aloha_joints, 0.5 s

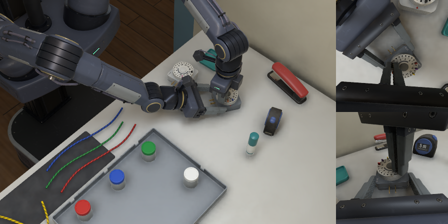R joints -8 68 12 85 129 26 2, 623 138 823, 54 76 -36, 81 -58 0, 74. L joints -9 61 -1 50 -20 73 24, 642 133 854, 0 0 -100, -16 99 0, 5. Torso joints 449. Camera 1037 -607 1966, -36 44 -82, 77 63 0
[-0.161, 1.063, -0.012, 0.879, -0.348, 1.269, 0.426, 0.04, -0.142, 1.194, 0.207, 1.477, 2.259, 0.446, 0.037, 0.67, 0.449]

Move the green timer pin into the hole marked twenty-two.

[-0.162, 1.062, -0.012, 0.881, -0.348, 1.271, 0.427, 0.18, -0.142, 1.191, 0.206, 1.480, 2.261, 0.447, 0.036, 0.89, 0.449]
